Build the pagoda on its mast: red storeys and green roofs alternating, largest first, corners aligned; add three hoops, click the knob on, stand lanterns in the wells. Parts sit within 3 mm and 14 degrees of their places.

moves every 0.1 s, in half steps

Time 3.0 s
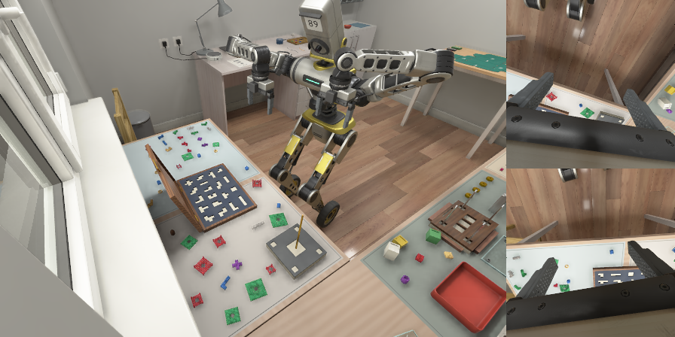C542 R507633498500600500567500426110e480589564 L572623457500600500567500425110e644573453

hold
R500494500 L500494500
R500480500e500482500 L500480500e500482500
R500464500e500464500 L500464500e500464500
R500454500e500456500 L500454500e500456500
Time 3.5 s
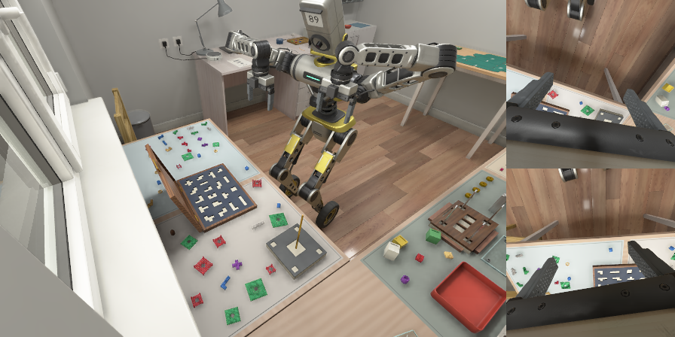C542 R507627498500600500567500426110e480585564 L572618457500600500567500425110e644569454

R500454500e500456500 L500454500e501456502
R500458500e500458500 L500458500e500458500
R500470500e498462501 L500470500e501462497
R500486500 L500486500
L500498500
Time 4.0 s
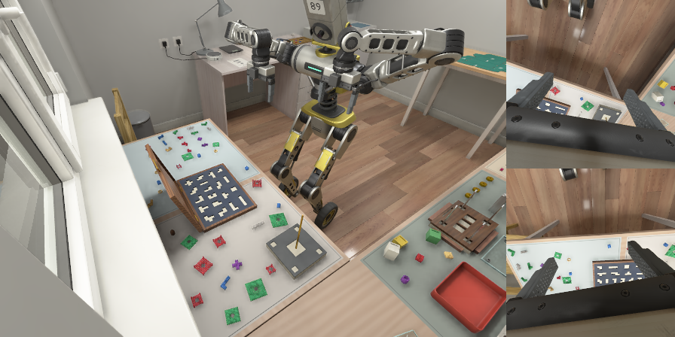C542 R507619498500600500567500426110e480575564 L572610457500600500567500425110e644559453

hold
hold
hold
R500500500
L501500497500498500500
L503498495501494502500
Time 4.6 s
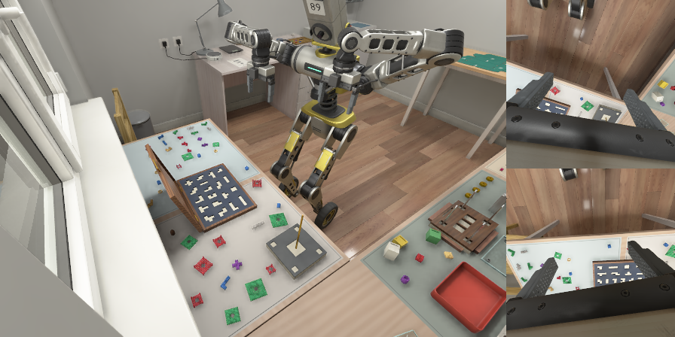C542 R507619498500600500567500426110e480575564 L572610456500600500567500426110e644560453

L503498489500488506500
L505498484501482508500e520506504
L508496479501476510500e525508507
L510494474504470511500e531514505
L513496468504464513500e535522505
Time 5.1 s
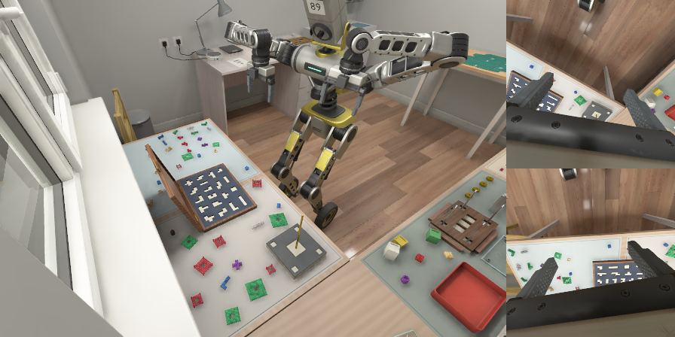C542 R507619498500600500567500426110e480575564 L574609451492600501580507440110e650562454

L514498464506458517500e540526506
L513498462508456518500e542532505
L514500460511454520500e541538503
L512504458514450523500e540546502
L510506459518448524500e538550500
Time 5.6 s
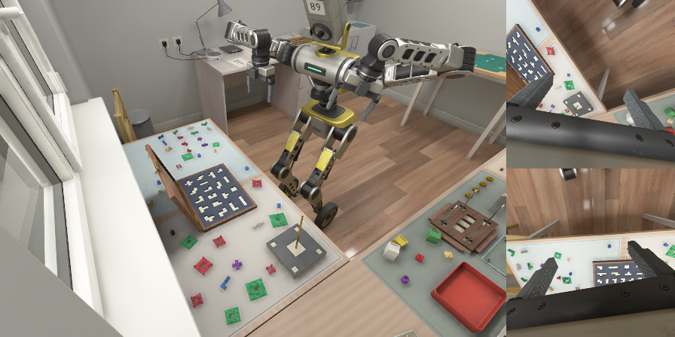C542 R507619498500600500567500426110e480575564 L578609441472596502594528481110e661572455

L507510462521450525500e533556498
L501516464524450524500e528560495
L491518467528452522500
L484522470530454522500
L475524475532456521500e503570482
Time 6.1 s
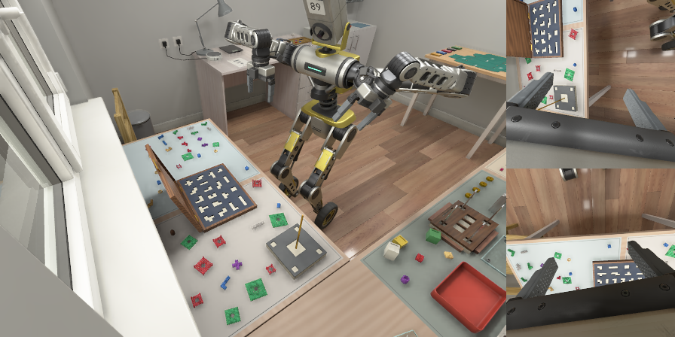C542 R507619498500600500567500426110e480575564 L577613431449586507582546533110e668589453

L463522483534460520500e493570477
L452522488537464517500e481560475
L444522495537470515500e472554471
Re500500500 L435518502535474512500e463548470
L427512509534476508500e457538466
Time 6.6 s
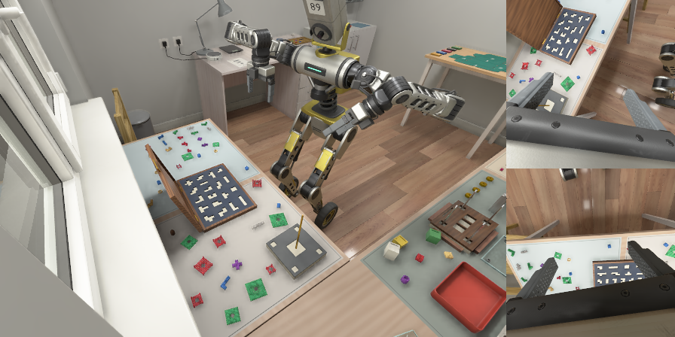C542 R507619498500600500567500426110e480575564 L564619428433573515559539571110e662605446

L416508519536478507500e444530464
L418508525533482504500e441522467
L423504527527484500500e446508471
L424498531523488499500e445500474
L429496534518490496500e444494476
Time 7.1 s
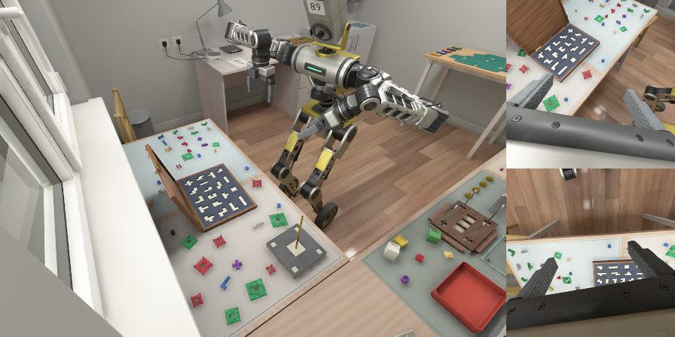C542 R507619498500600500567500426110e480575564 L541620435428566524545517588110e646610437

L433496534517490494500e447486479
L440496534513490494500e450478483
L445496532510490492500e453478486
Re500498500 L453496530508490493500e455478490
L458496526504492494500e462476493
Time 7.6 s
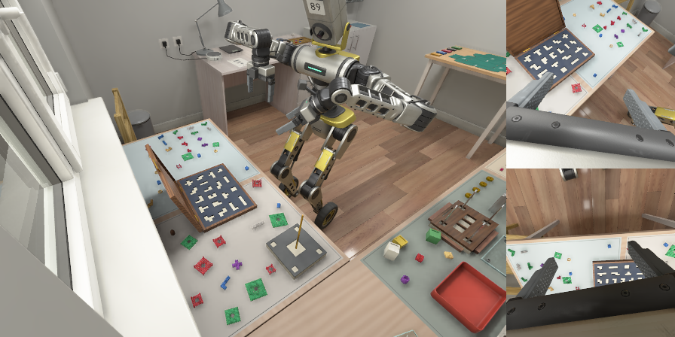C542 R507619498500600500567500426110e480575564 L526619443430567525538504592110e632605433

L465496522503494495500e467472496
L473496519503494495500e474472498
L478498516503494495500e479480499
L483496512501494497500e483486499
L487498506499496498500e487488500
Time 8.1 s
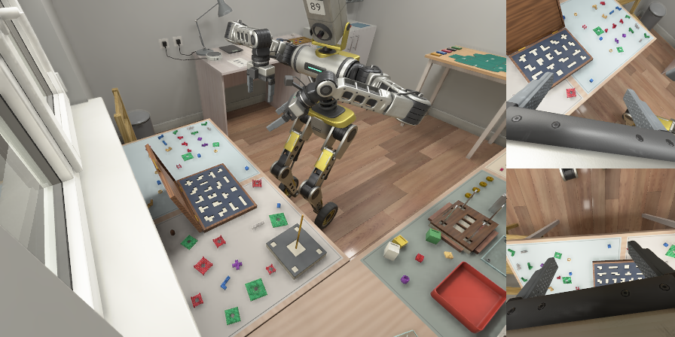C542 R507619498500600500567500426110e480575564 L518618449432570522531500595110e624598432

L493500504499498498500
hold
hold
hold
B500500504
B500500514
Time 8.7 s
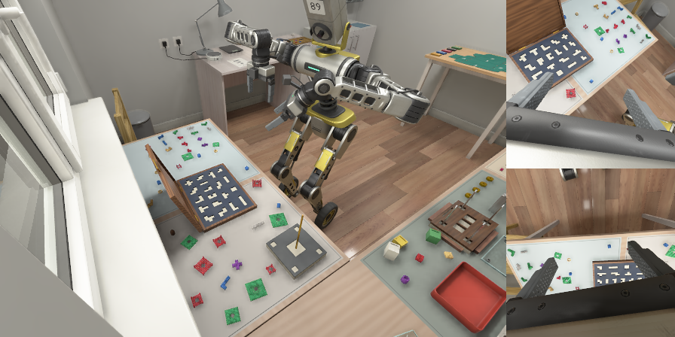C542 R507619498500600500567500426110e480575564 L517618449433571521530500595110e624597432

B500500527
R501500497 B500500541
L501500497 B500500552
B500500561
R502500499 L502500499 B500500568
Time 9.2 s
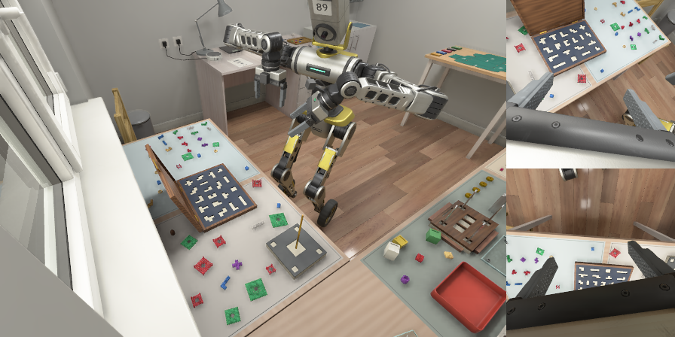C542 R518619485500600500578500438110e480575545 L536618439430571510514500599110e644597440

B500500572
B500500573
B500500571
B500500567
B500500560
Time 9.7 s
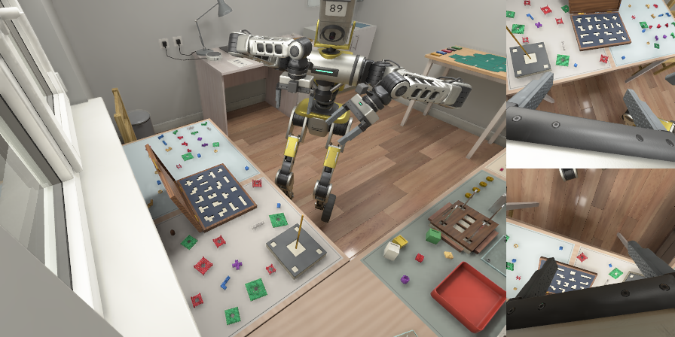C542 R540619468500600500592500461110e487575516 L570618428430571491487500599110e673597459

B500500551
B500500540
R498500501 B500500528
L498500501 B500500514
R496500501 L496500501 B503500506
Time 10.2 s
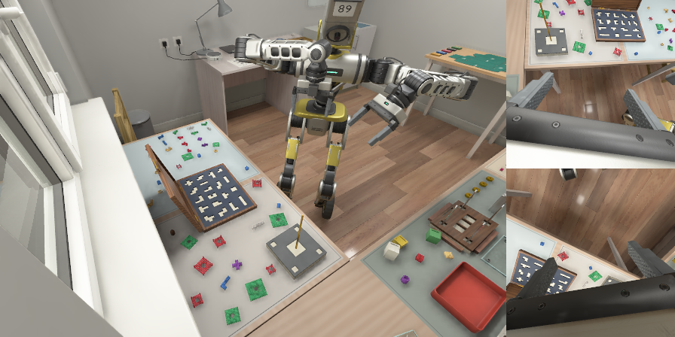C542 R553619462500600500597500474110e494575502 L587618427432571481473500596110e686597471

B511500510
B523500522
R503502495 L503502495 B534501534
B543502543
B551503551
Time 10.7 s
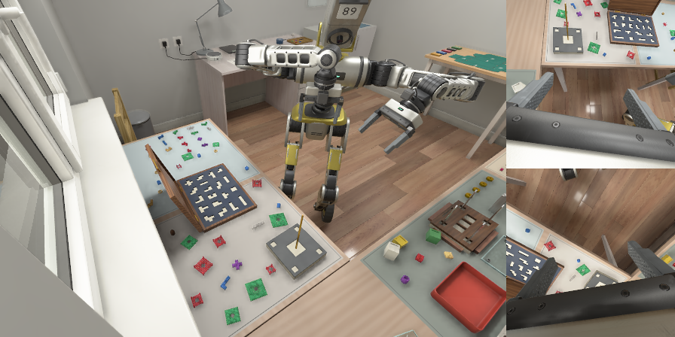C542 R559619445500600500599500484110e496575480 L596618414434571475464500593110e691597467

B558503558
B562503562
L502502499 B564504565
B565504566
R503500501 B564504564
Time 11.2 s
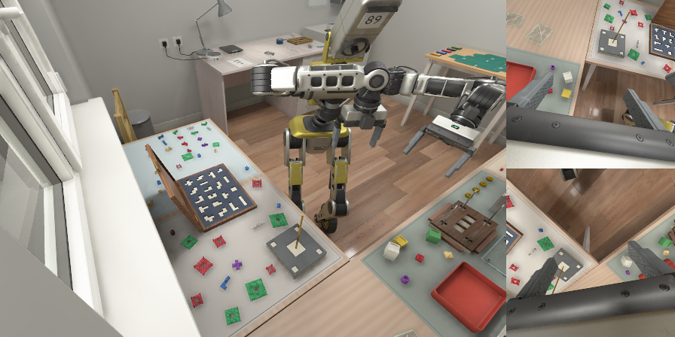C542 R581619407500600500600500508110e512575426 L625618385442571460443500582110e704597460

B561503561
B556503556
B548503549
B540502540
B530501531
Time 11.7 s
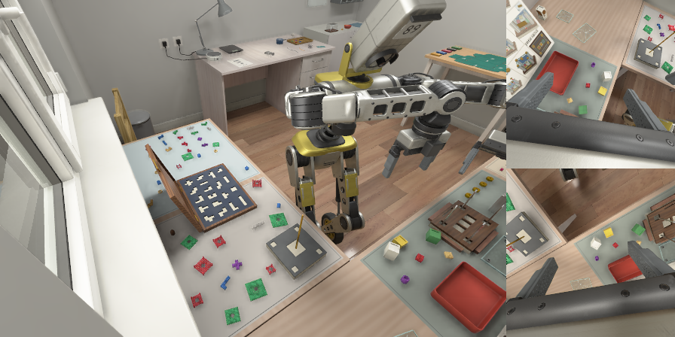C542 R607620380500600500596500528110e535575384 L655618367451571449428500569110e717597456

L498498501 B520500520
R498498501 L496498501 B509500509
R496498501 L496498501 B503500497
B502500486
B506500474
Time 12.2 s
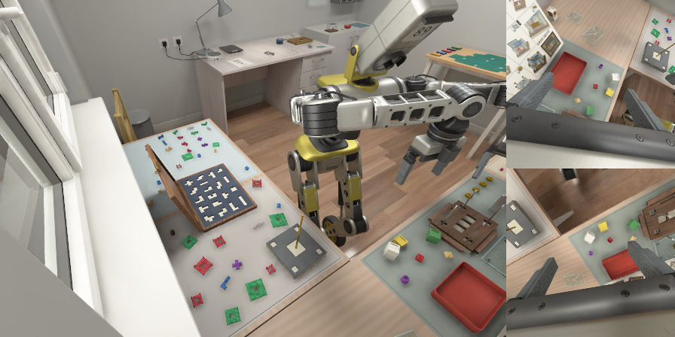C542 R611619375500600500595500530110e539575377 L659618364452571447426500567110e719597452

L499502496 B510500463
B513499453
R497500499 L497500499 B515499444
B517499437
B519499431
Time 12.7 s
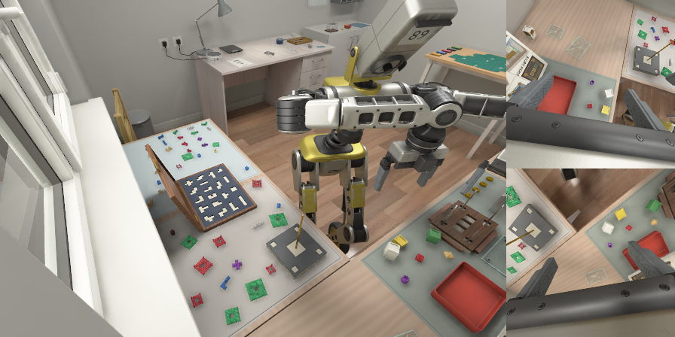C542 R592619366500600500599500511110e523575382 L637618345443571458440500580110e714597422

B519499427
L497500499 B520499424
B520498423
B520498424
B519499427
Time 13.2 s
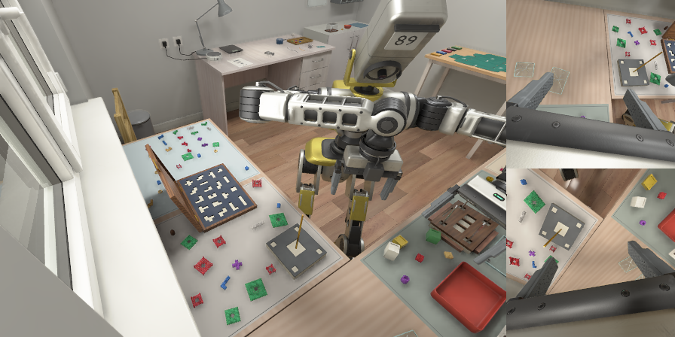C542 R563619360500600500598500482110e501575395 L600618327433571476466500594110e695597378

B518499432
L503500501 B516499438
B514499446
B511499455
B509500465
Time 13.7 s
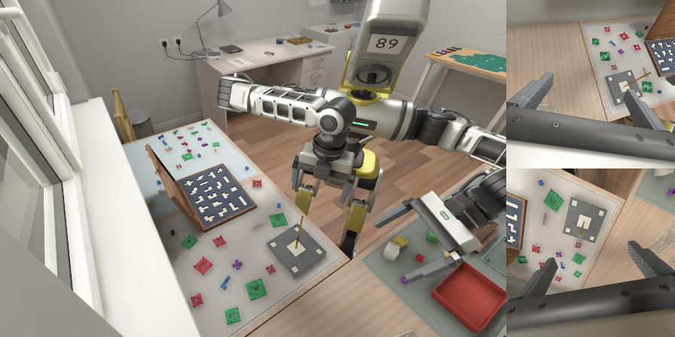C542 R539619361500600500592500460110e487575409 L568618321430571492488500599110e672597349

B506500475
R502500499 L504500499 B503500487
R502500499
B500500499
R502500499 B501500498
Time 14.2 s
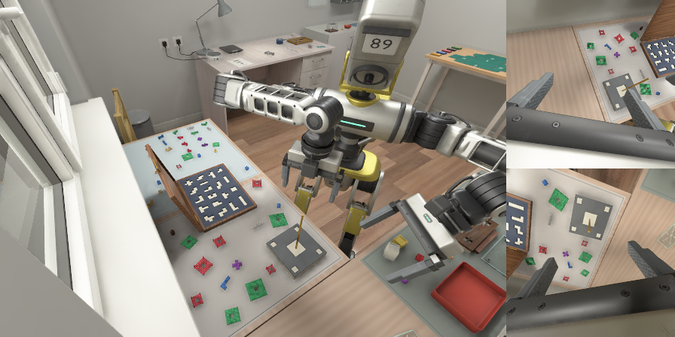C542 R535619362500600500590500456110e485575413 L562618320429571495493500600110e667597344

L500500500 B502500496
B502500494
B502500492
B502500491
B503500490
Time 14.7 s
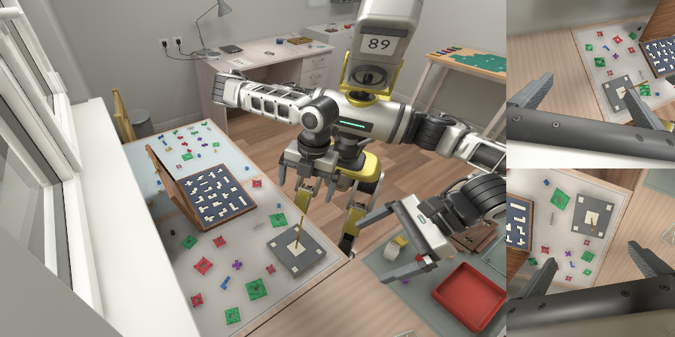C542 R532619362500600500589500454110e484575414 L558618320429571497495500600110e664597341

B503500489
B503500488
B503500486
B504500485
B504500485
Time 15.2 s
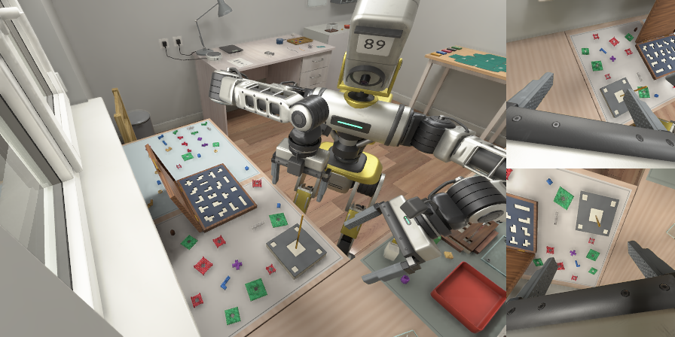C542 R528619364500600500586500449110e482575418 L551618320429571500500500600110e658597336

B504500485
B504500484
B505500483
B505500483
B504500483
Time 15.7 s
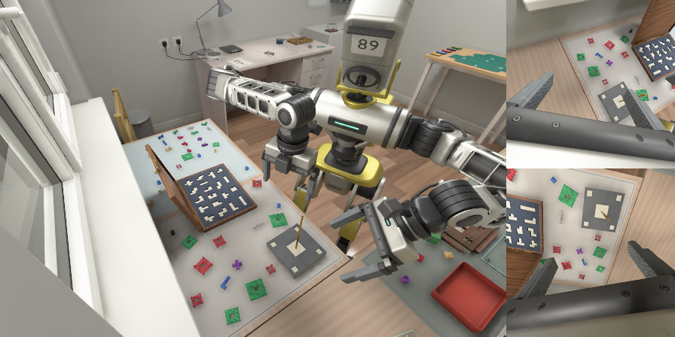C542 R521619365500600500583500444110e479575423 L542618321429571505506500600110e650597330

B504500482
B505500482
B505500483
B504500484
B504500484
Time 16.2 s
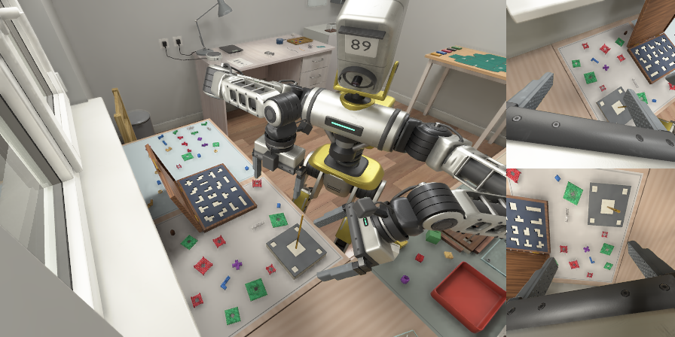C542 R515619368500600500579500439110e477575428 L534618322430571509512500599110e641597324

B504500484
B504500485
B504500486
B503500487
B503500488
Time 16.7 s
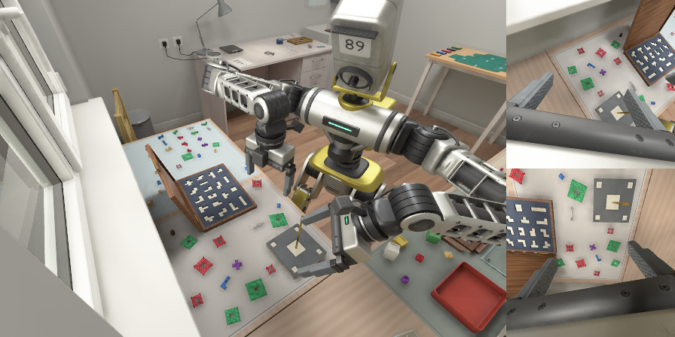C542 R510619370500600500575500434110e475575433 L525618323431571513519500598110e633597319

B503500489
B503500490
B502500492
B502500493
B501500494
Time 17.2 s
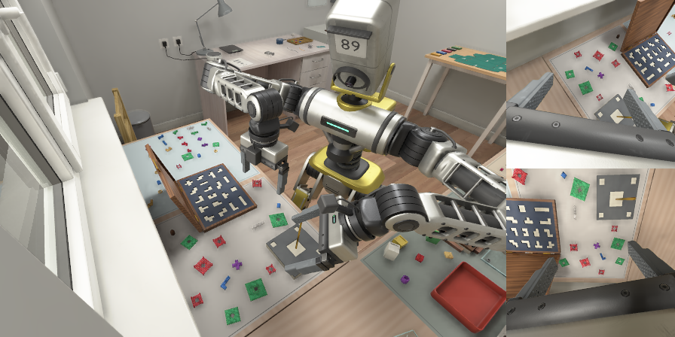C542 R507619372500600500573500432110e474575435 L520618325431571516522500598110e628597317

B501500496
B501500498
hold
hold
hold
hold
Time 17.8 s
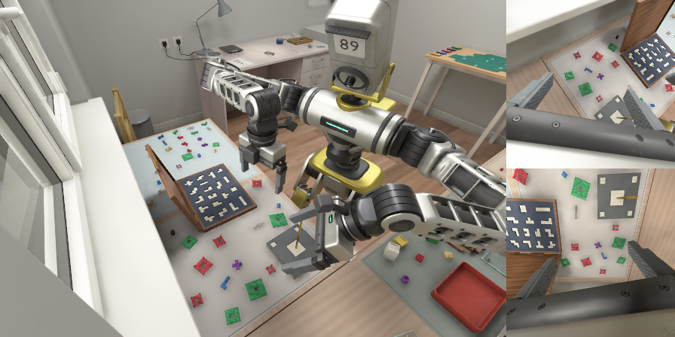C542 R506619373500600500572500431110e473575436 L519618325431571516523500597110e627597316

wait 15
R500508500e500508500 L500508500e500508500
R500518500e500518500 L500518500e500518500
R500522500e500522500 L500522500e500522500
R500514500e500514500 L500514500e500514500
hold
